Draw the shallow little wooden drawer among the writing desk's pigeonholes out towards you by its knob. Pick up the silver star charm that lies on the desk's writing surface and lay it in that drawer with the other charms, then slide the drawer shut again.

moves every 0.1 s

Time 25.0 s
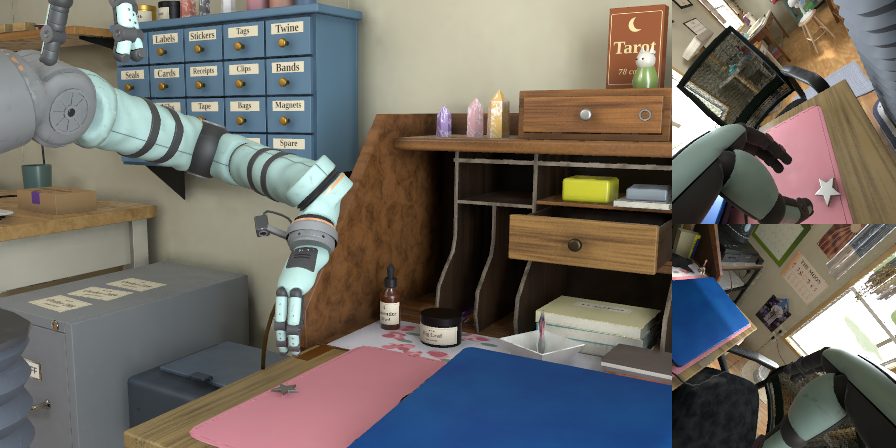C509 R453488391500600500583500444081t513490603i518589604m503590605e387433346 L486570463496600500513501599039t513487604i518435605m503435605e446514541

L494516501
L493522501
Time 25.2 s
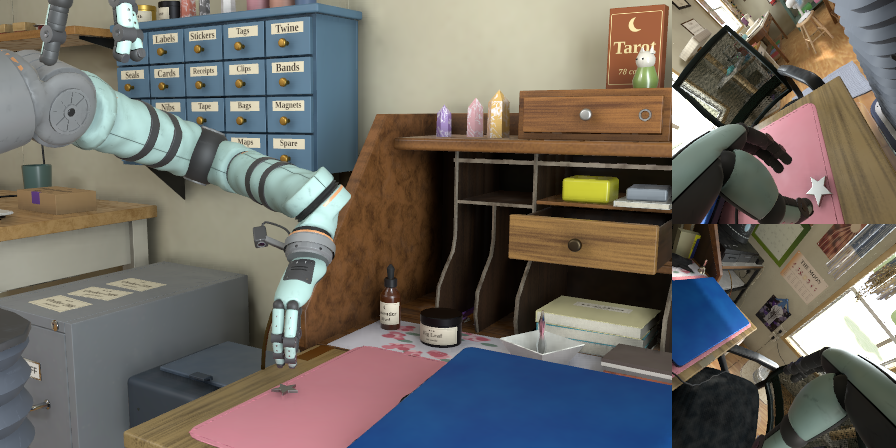C509 R453488391500600500583500444081t513490603i518589604m503590605e387433346 L485574464496600500514501599039t513487604i518435605m503435605e446517540

L494522500
L496517500
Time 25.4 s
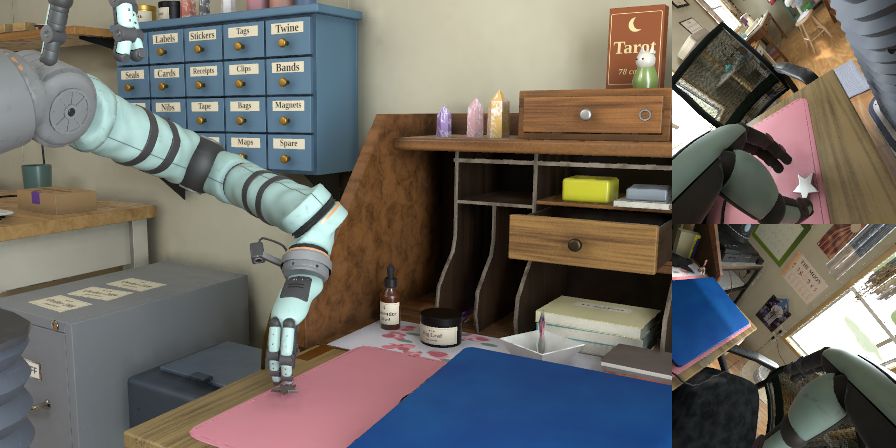C509 R453488392500600500583500444081t513490603i518589604m503590605e387433346 L484579464496600500514501599039t513487604i518435605m503435605e444520540

L498512500500500500500
L499508500
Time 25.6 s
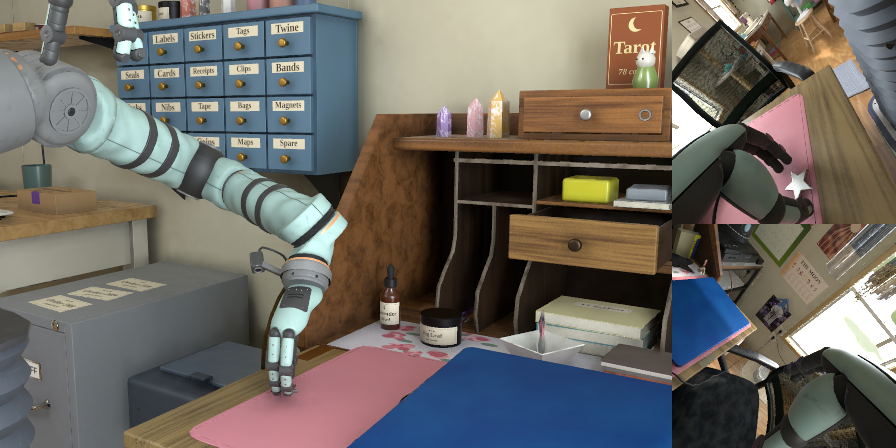C509 R453488392500600500583500444081t513490603i518589604m503590605e387433346 L484582464496600500514501599039t513487604i518435605m503435605e444523539

L499505500
hold
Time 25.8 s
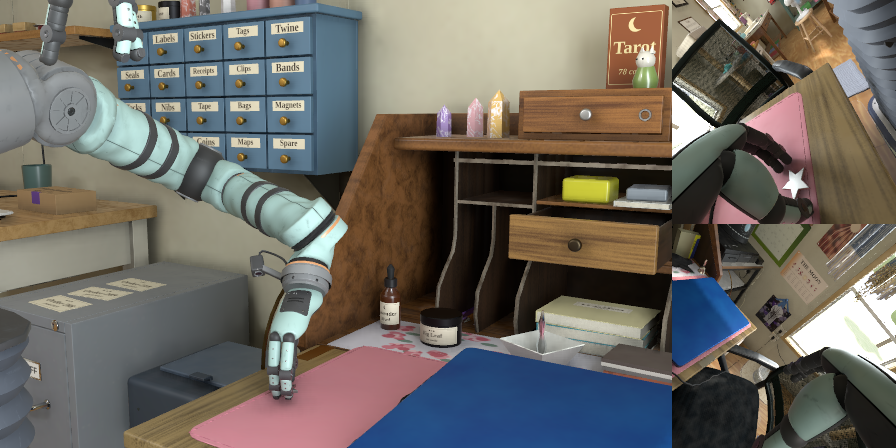C509 R453488391500600500583500444081t513490603i518589604m503590605e387433346 L484583464496600500514501599040t513487604i518435605m503435605e444523539

hold
L499500500
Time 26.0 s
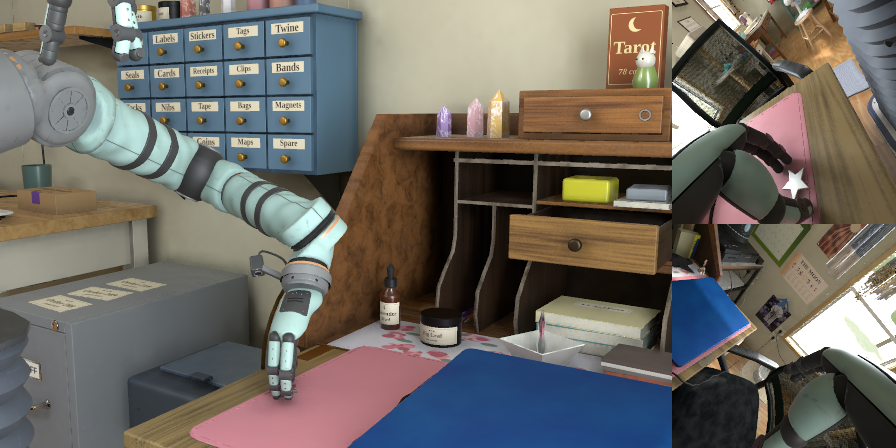C509 R453488391500600500583500444081t513490603i518589604m503590605e387433346 L484583464496600500514501599040t513487604i518435605m503435605e444523539

Lt500499501m500500501
Lt500495500i500505500m500504500
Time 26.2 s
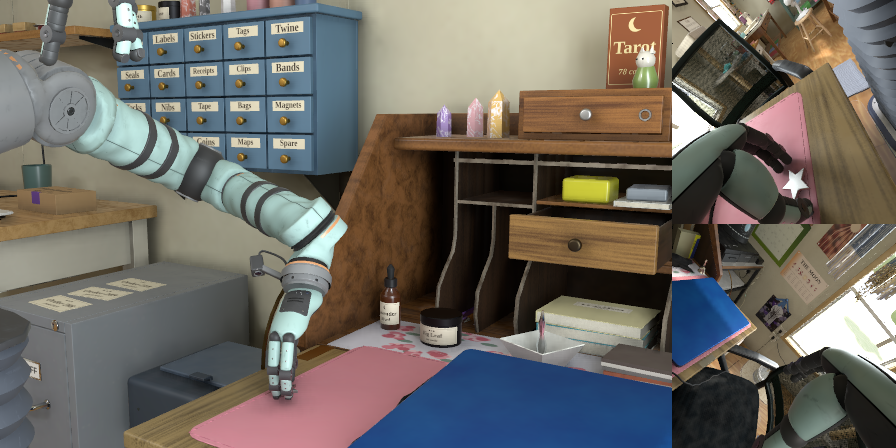C509 R453488391500600500583500444081t513490603i518589604m503590605e387433346 L484583464496600500514501599039t513487604i518435605m503435605e444523539

hold
Lm500505500
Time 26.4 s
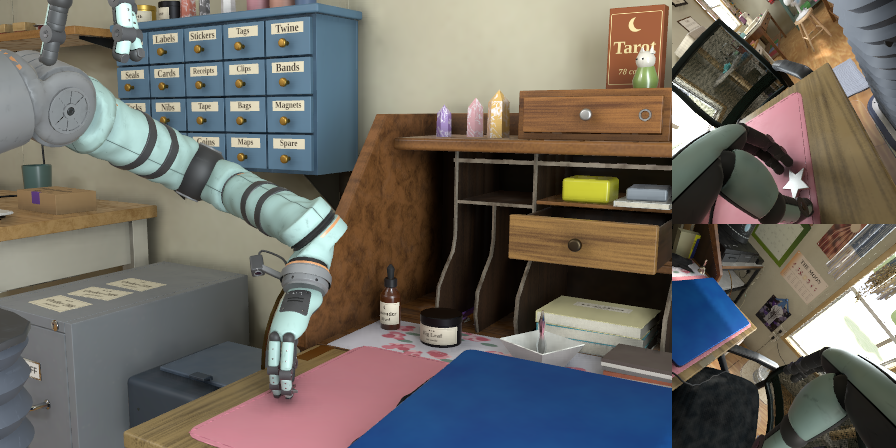C509 R453488391500600500583500444081t513490603i518589604m503590605e387433346 L484583464496600500514501599037t513487605i518438605m503437605e444523539

Lt500495500i500504500m500504500
Lt500495500i500504500m500504500
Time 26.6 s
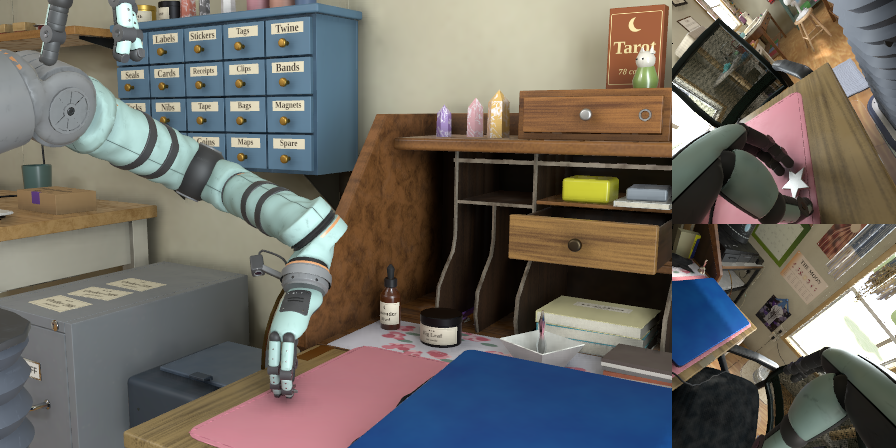C509 R453488392500600500583500444081t513490603i518589604m503590605e387433346 L484583464496600500514501599034t513486605i518441605m503439605e444523539

Li500504500m500505500
Lt500494500i500504500
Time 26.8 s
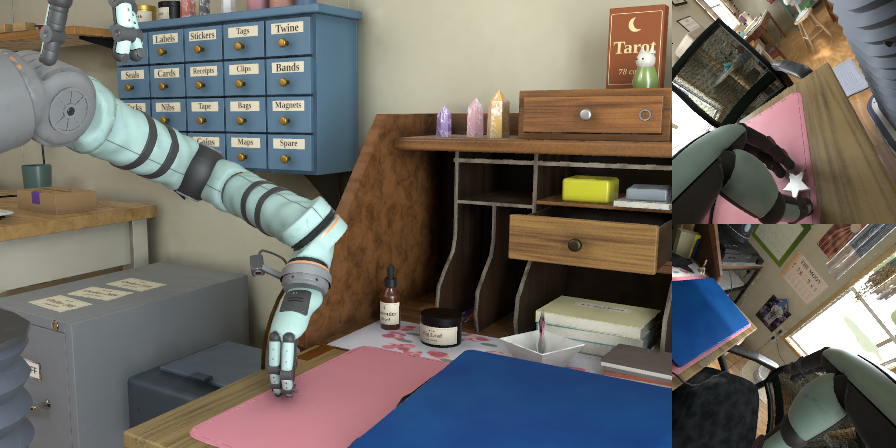C509 R453488392500600500583500444081t513490603i518589604m503590605e387433346 L484583464496600500514500599031t513486605i518443605m503442605e444523539

Lt500494500i500504500m500504500
L499500500499500500500t500493500i500504500m500504500
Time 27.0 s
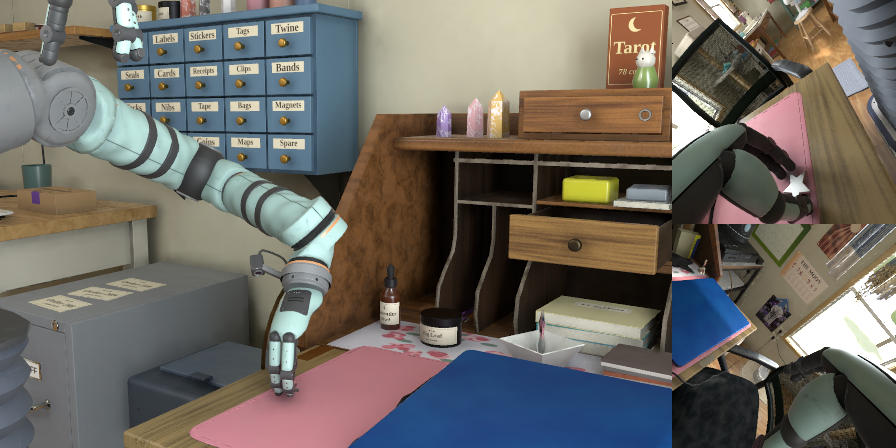C509 R453488392500600500583500444081t513490603i518589604m503590605e387433346 L484583464496600500514500599028t513485605i518445605m503444605e444523539

Li500505500m500504500
L498501499t500492499i500505500m500504500
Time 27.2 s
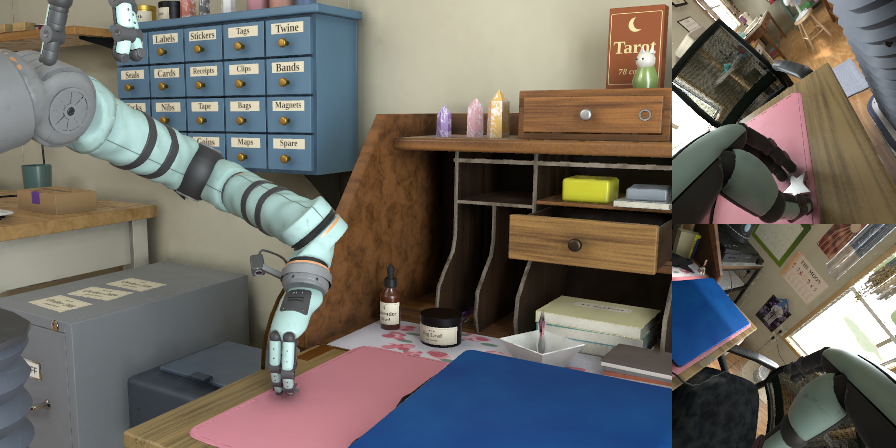C509 R453488392500600500583500444081t513490603i518589604m503590605e387433346 L484583464496600500514501599025t513485605i518447606m503447605e444523539

Lt500496499i500499500m500505500
Li500499500
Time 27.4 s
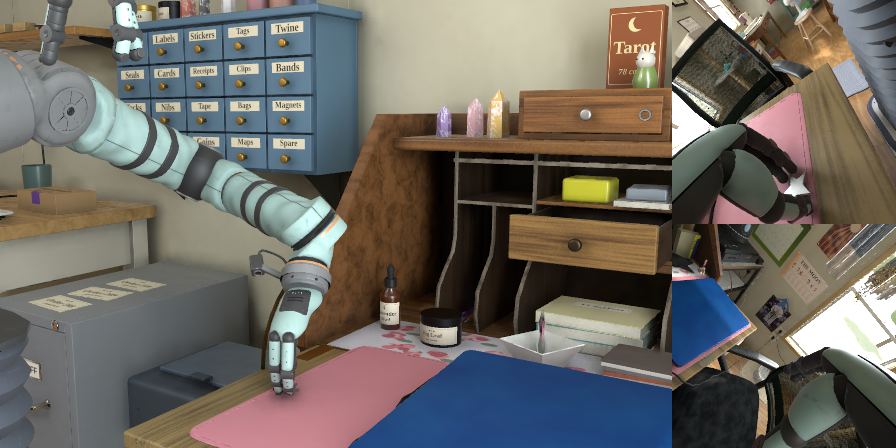C509 R453488392500600500583500444081t513490603i518589604m503590605e387433346 L484583464496600500514501599025t512486605i518448606m503448605e444523539

Li500501499m500501500
Lt501490499i500505499
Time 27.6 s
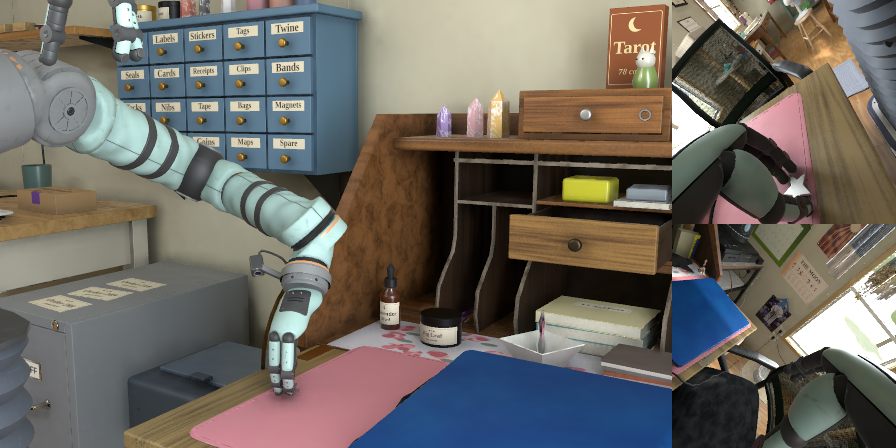C509 R453488391500600500583500444081t513490603i518589604m503590605e387433346 L484583464496600500514501599025t512486605i518447605m503450605e444523539

Lt501487498i500507498m500500499
L499500500i500505499
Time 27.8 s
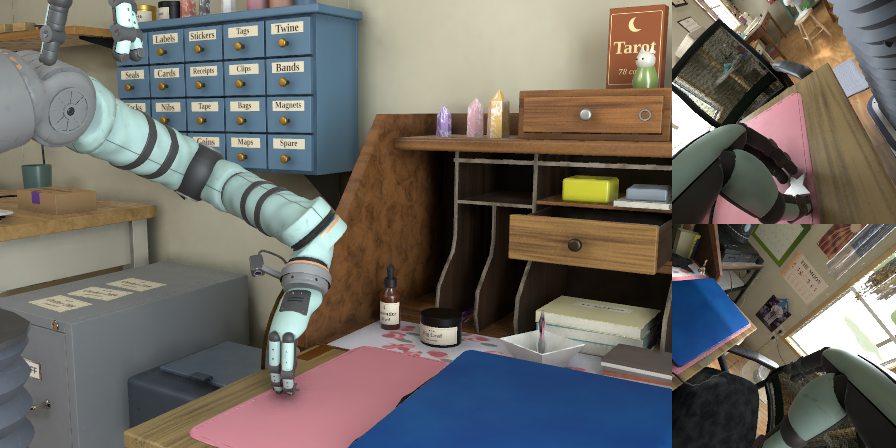C509 R453488391500600500583500444081t513490603i518589604m503590605e387433346 L484583464496600500514501599023t513485605i518450605m503449605e444523539

Lm500501499
L499499500t500491499m500502500
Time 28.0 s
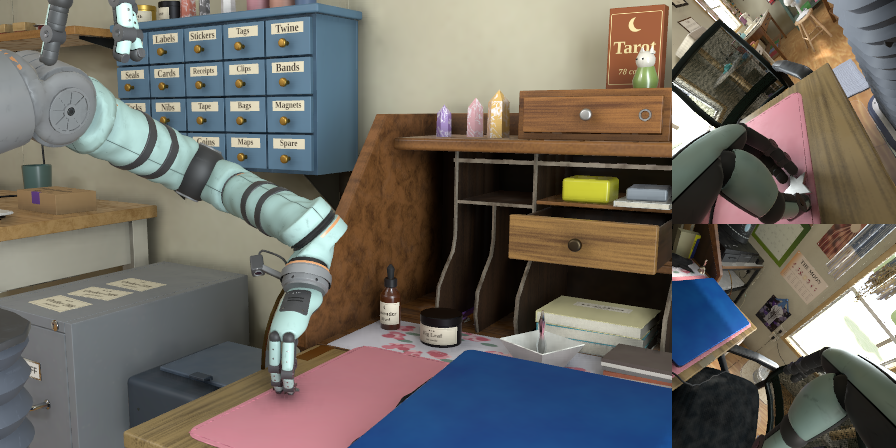C509 R453488392500600500583500444081t513490603i518589604m503590605e387433346 L484583464496600500514501599020t513483604i518450605m503449605e444523539

hold
Lt500492499
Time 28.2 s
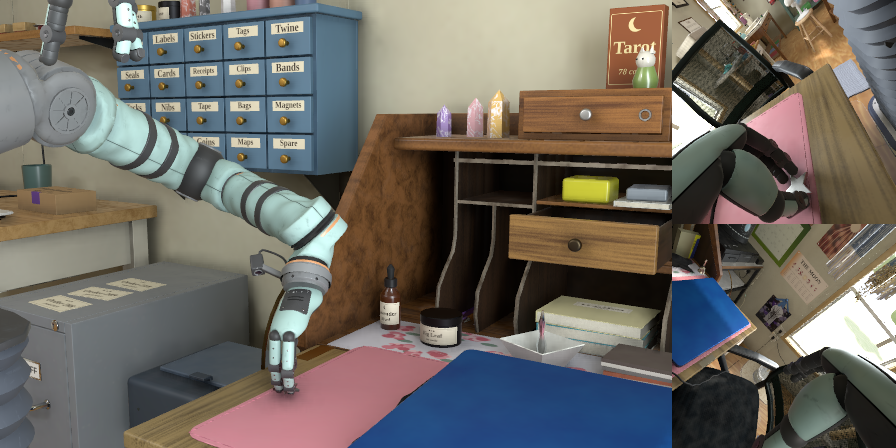C509 R453488391500600500583500444081t513490603i518589604m503590605e387433346 L484582464496600499514501599016t513479604i518451605m503449605e444523539

Lt501492499i499504499
L499500500
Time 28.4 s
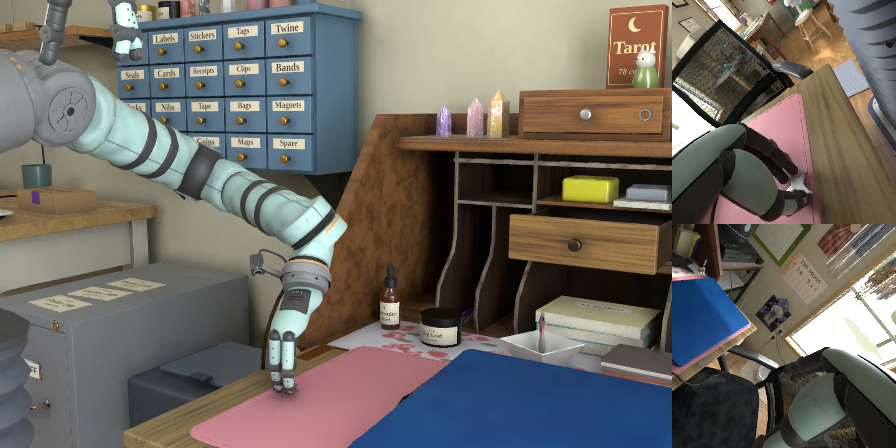C509 R453488391500600500583500444081t513490603i518589604m503590605e387433346 L484582464496600499514501599016t513479604i518451605m503449605e444523539

L499499500t501492498i499505498m501502499
hold
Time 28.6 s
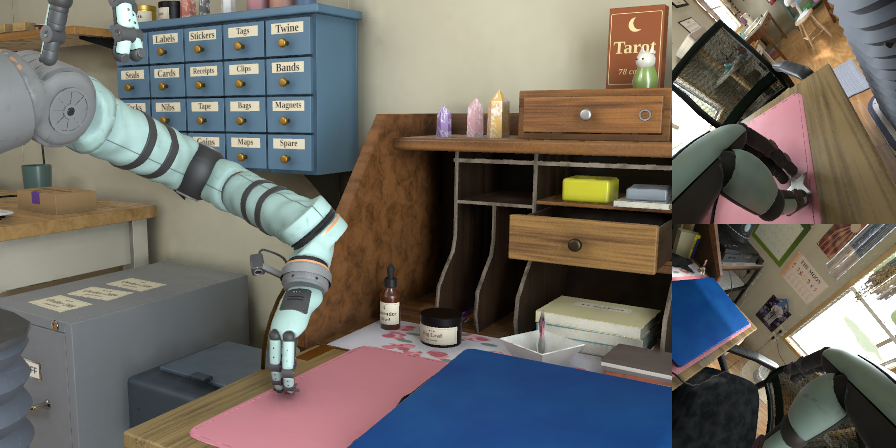C509 R453488392500600500583500444081t513490603i518589604m503590605e387433346 L484582464496600499514501599016t513479604i518450605m503449605e444523539

hold
L499498500
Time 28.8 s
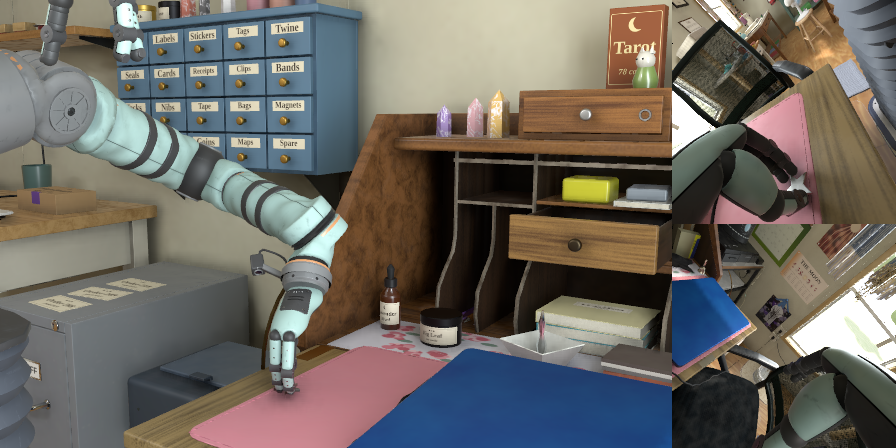C509 R453488391500600500583500444081t513490603i518589604m503590605e387433346 L484582464496600499514501599017t513479604i517450605m504448605e444523539

L499496500
L498494500
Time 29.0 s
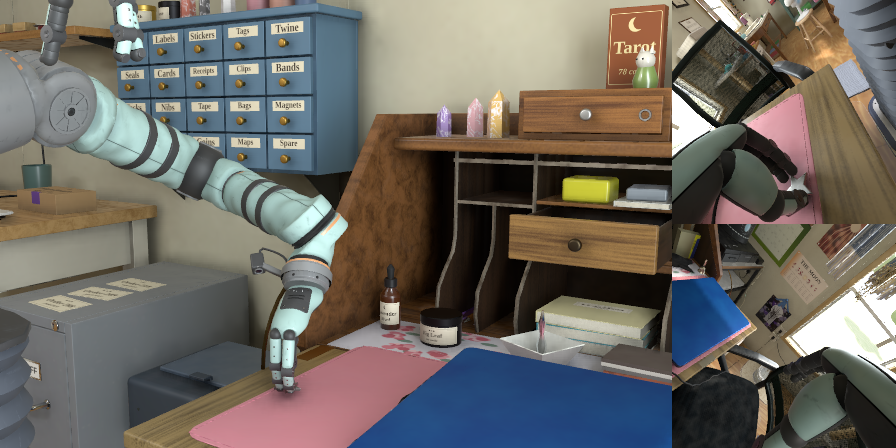C509 R453488392500600500583500444081t513490603i518589604m503590605e387433346 L484582464496600499514501599017t513479604i517451605m504448605e444523539

L498491500
L499488500
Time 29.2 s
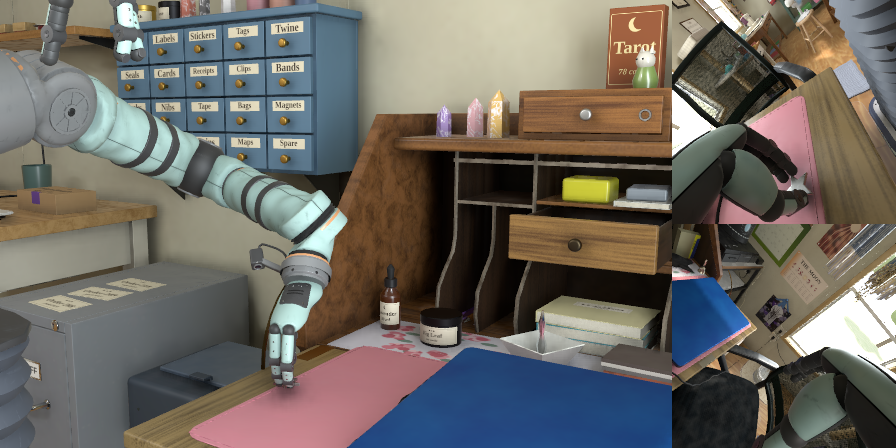C509 R453488392500600500583500444081t513490603i518589604m503590605e387433346 L484580464496600499514501599017t513479604i517451605m504448605e444522539

L499485500
L499484500
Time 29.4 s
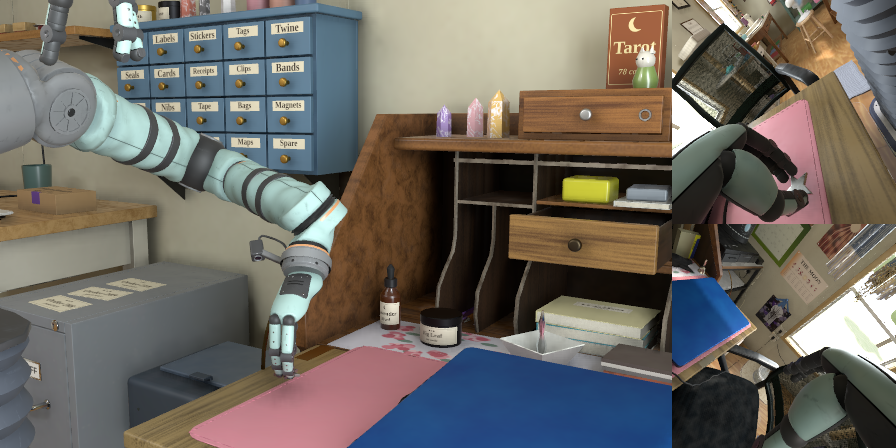C509 R453488392500600500583500444081t513490603i518589604m503590605e387433346 L484577464496600499514501599017t513479604i517451605m504448605e444520540

L498485500
L498489500
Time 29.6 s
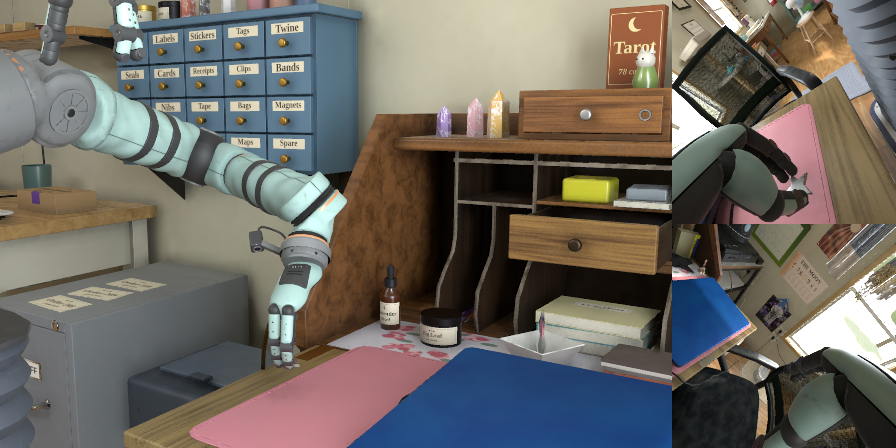C509 R453488391500600500583500444081t513490603i518589604m503590605e387433346 L484574464496600499514501599017t513479604i517451605m504448605e445517541

L499494499
hold
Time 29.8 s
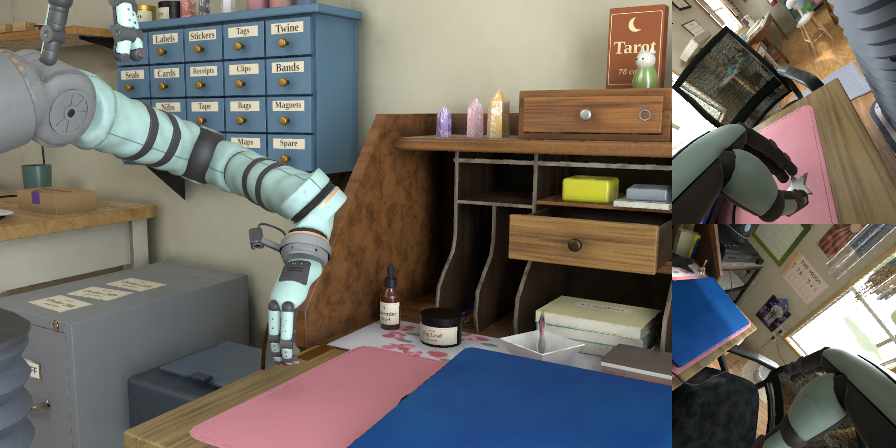C509 R453488392500600500583500444081t513490603i518589604m503590605e387433346 L484573463496600499514501599017t513479604i517451605m504448605e445517541

L499498500
hold
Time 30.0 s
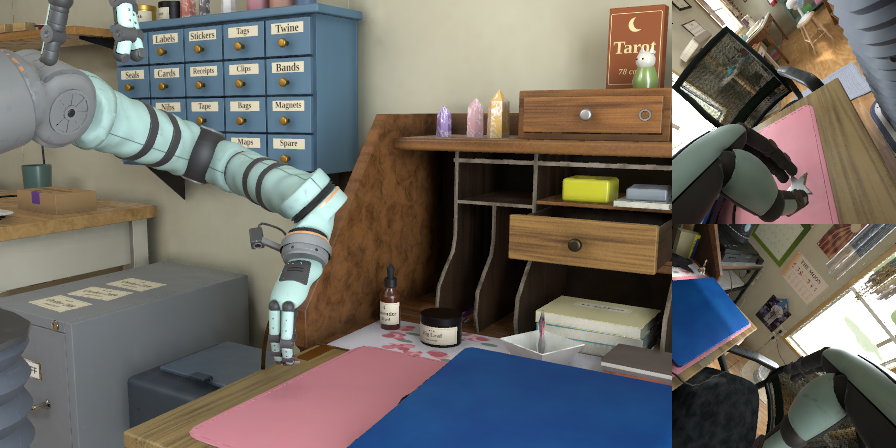C509 R453488391500600500583500444081t513490603i518589604m503590605e387433346 L484573464496600499514501599017t513479604i517451605m504448605e445517541

L502495501500498500500
L508490502500496499500
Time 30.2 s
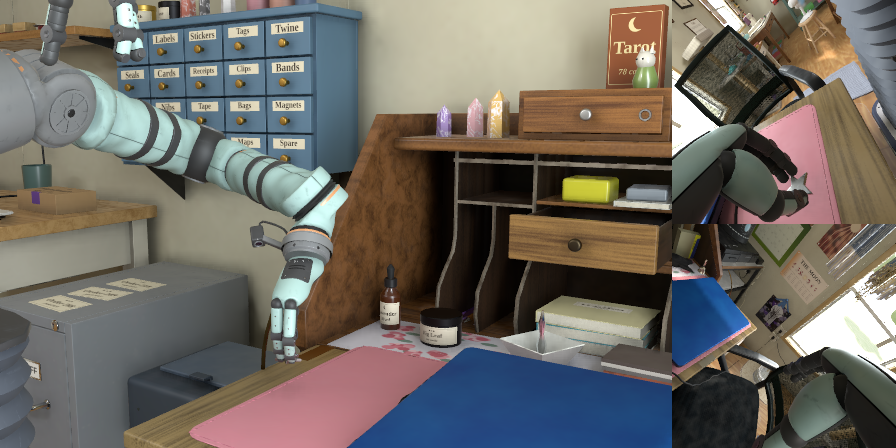C509 R453488392500600500583500444081t513490603i518589604m503590605e387433346 L485572464496600499512501599017t513479604i517451605m504448605e445516541

L516482505499492499500
L525473507498487499500e501490502
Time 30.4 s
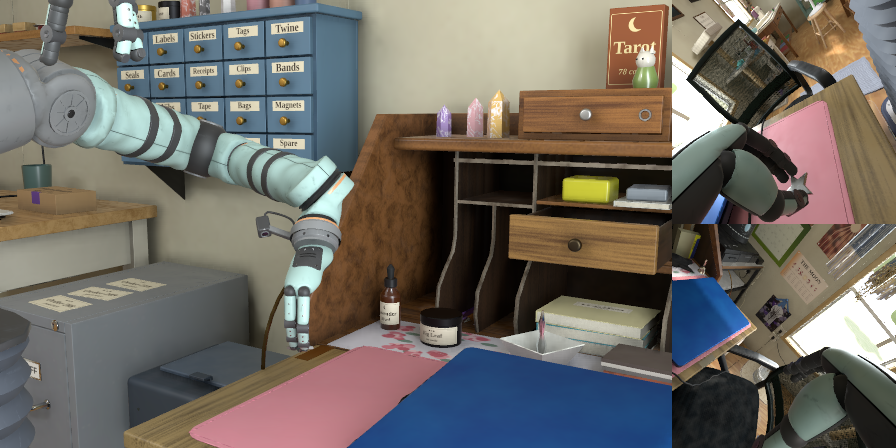C509 R453488391500600500583500444081t513490603i518589604m503590605e387433346 L490568465497600498504502600017t513479604i517451605m504448605e445514541

L531467509498484498500e502487502
L534465510498482498500e504483502
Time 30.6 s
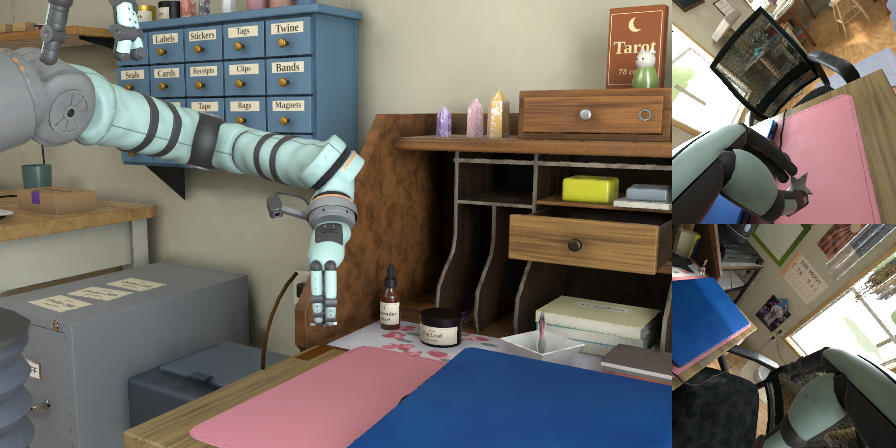C509 R453488392500600500583500444081t513490603i518589604m503590605e387433346 L497560467498600496491504600017t513479604i517451605m504448605e445511542

L535464509498482498500e506484500
L535463509498482498500
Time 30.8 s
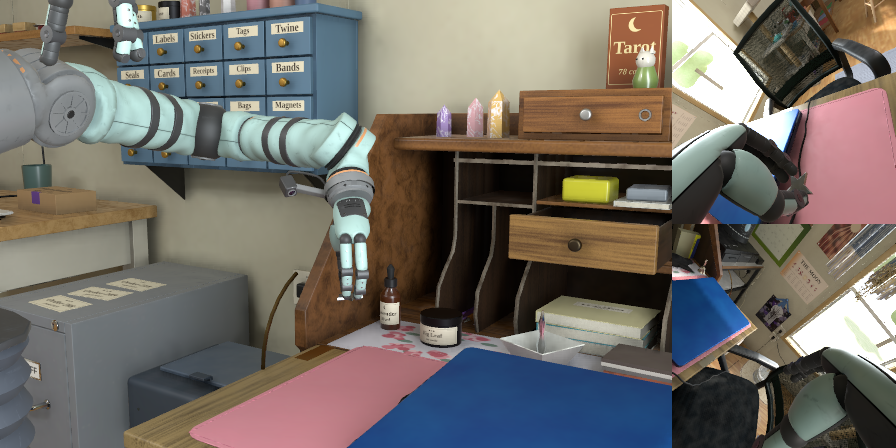C509 R453488392500600500583500444081t513490603i518589604m503590605e387433346 L503554469500600495481505598017t513479604i517451605m504448605e447507542

L536464510498482497500
L536466511499482497500
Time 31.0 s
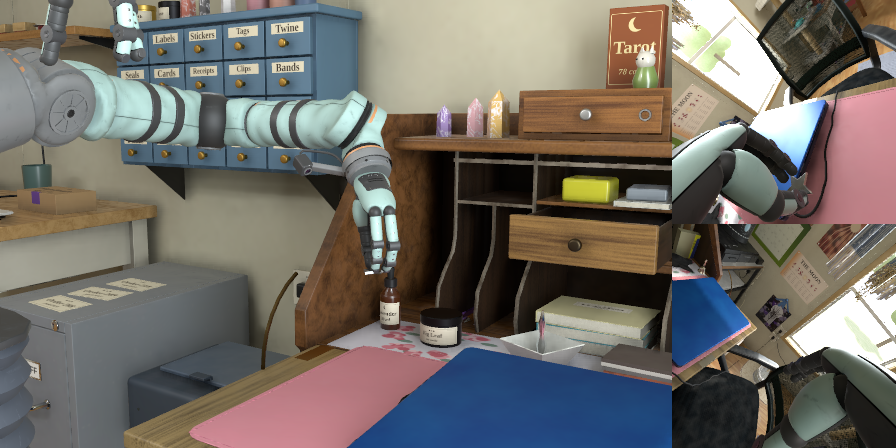C509 R453488391500600500583500444081t513490603i518589604m503590605e387433346 L514545472503600493464507593017t513479604i517451605m504448605e448503542

L537469513499482498500
L539472515498481498500
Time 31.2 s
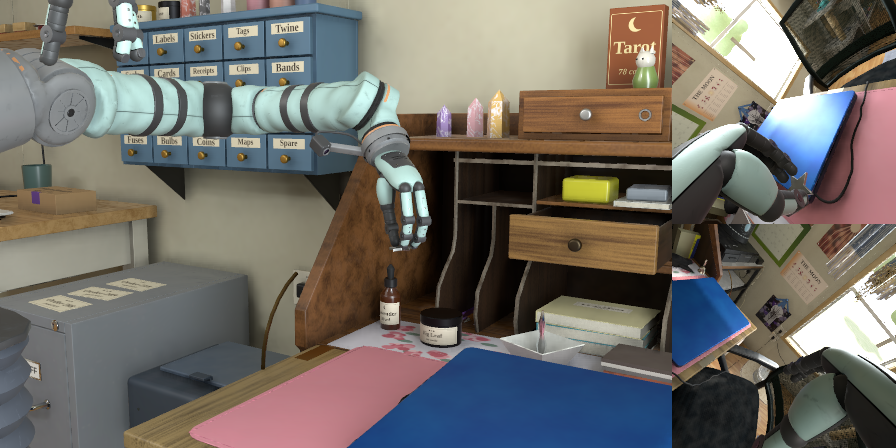C509 R453488392500600500583500444081t513490603i518589604m503590605e387433346 L523538475505600492451509587017t513479604i517451605m504448605e450499541

L539476517498482497500
L540479518498483497500
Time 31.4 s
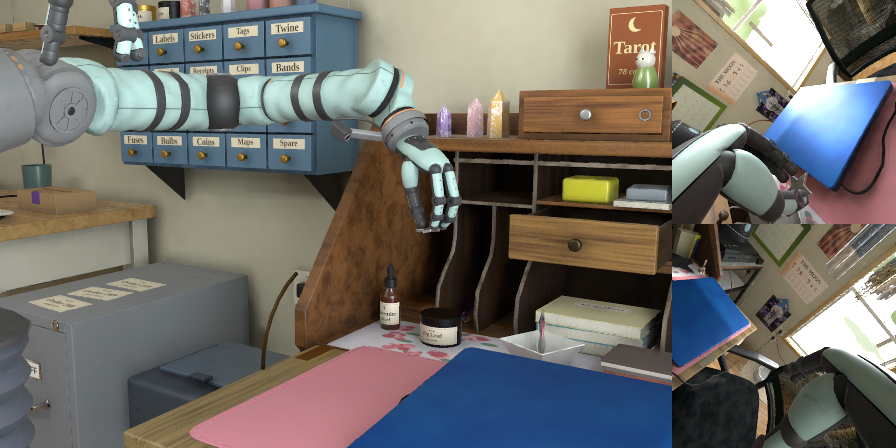C509 R453488391500600500583500444081t513490603i518589604m503590605e387433346 L532534479507599491440511579017t513479604i517451605m504448605e453496539

L540483520499483497500
L540486521499483497500
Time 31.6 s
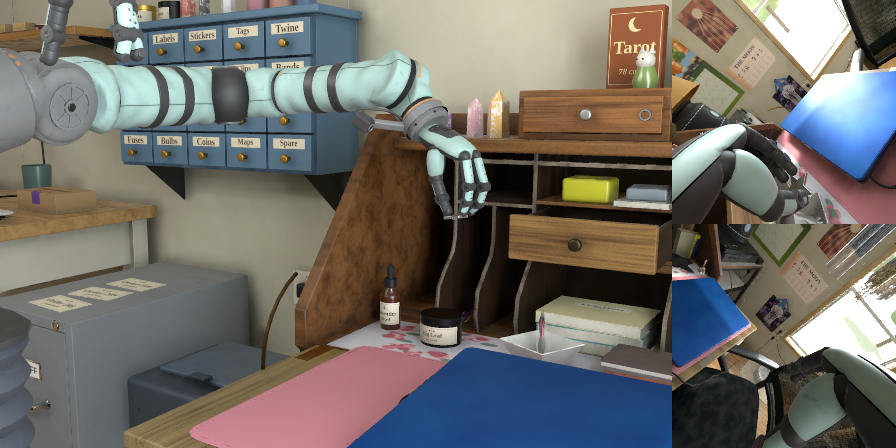C509 R453488392500600500583500444081t513490603i518589604m503590605e387433346 L539531483509599491433513573017t513479604i517451605m504448605e456493537

L540489522499484498500
L540492523499484498500
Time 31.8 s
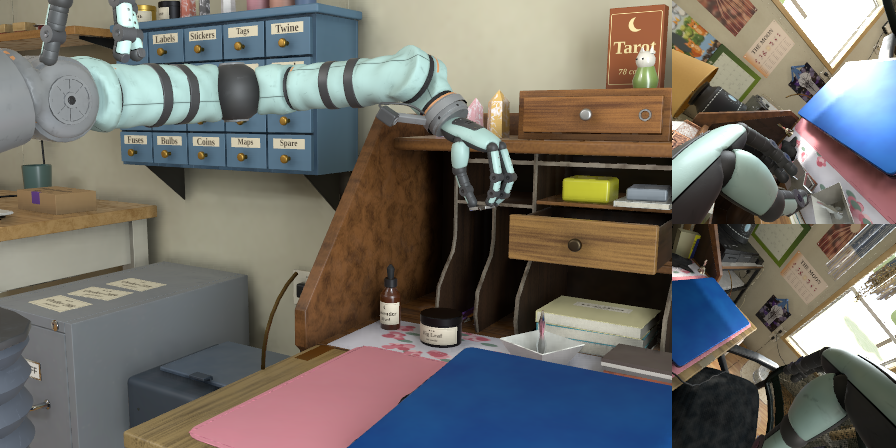C509 R453488391500600500583500444081t513490603i518589604m503590605e387433346 L549529488511599491424514564017t513479604i517451605m504448605e459492534

L540495524499485497500
L540496524499485497500
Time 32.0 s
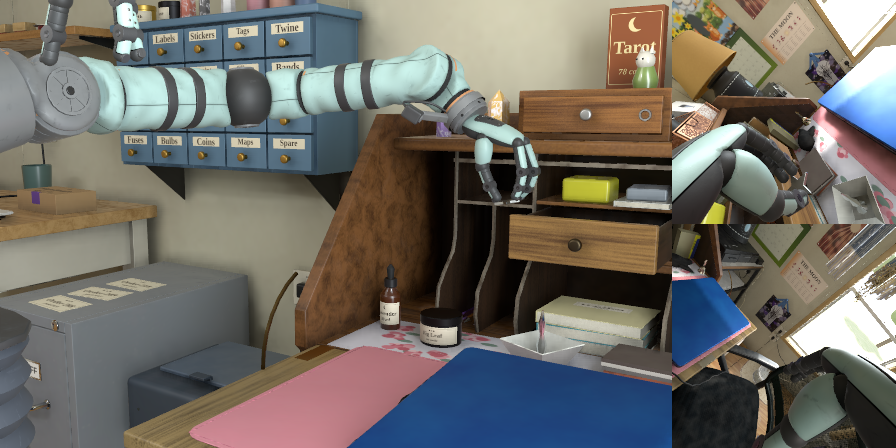C509 R453488392500600500583500444081t513490603i518589604m503590605e387433346 L560527495514599491416517552017t513479604i517451605m504448605e463494530

L539496523499485498500
L538496521500486498500
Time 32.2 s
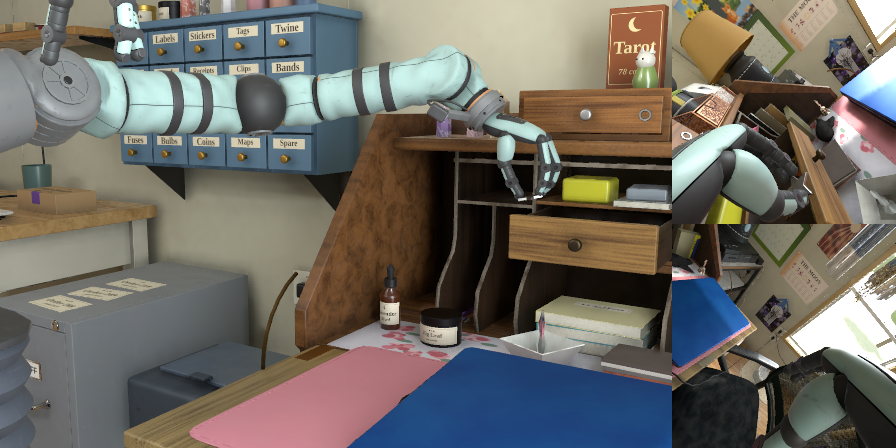C509 R453488392500600500583500444081t513490603i518589604m503590605e387433346 L569527500516598491411518542017t513479604i517451605m504448605e469497525

L532496517500488498500
L523497512500491498500
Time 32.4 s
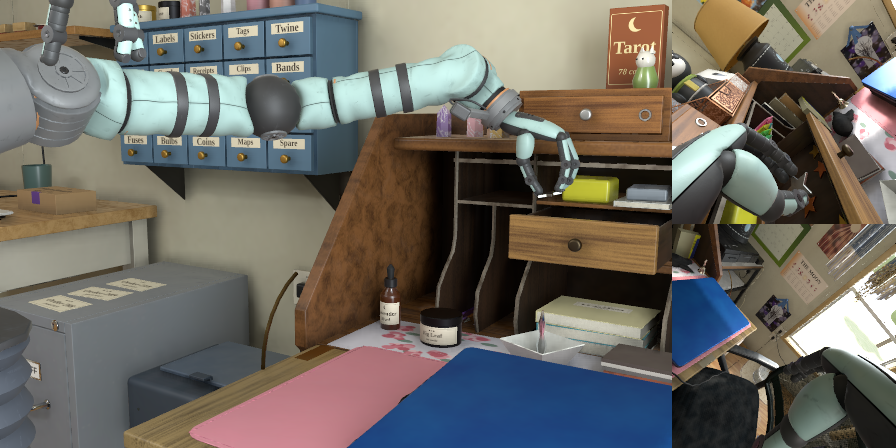C509 R453488391500600500583500444081t513490603i518589604m503590605e387433346 L576526504518598492408519534017t513479604i517451605m504448605e474498517

L513498507501494498500
hold
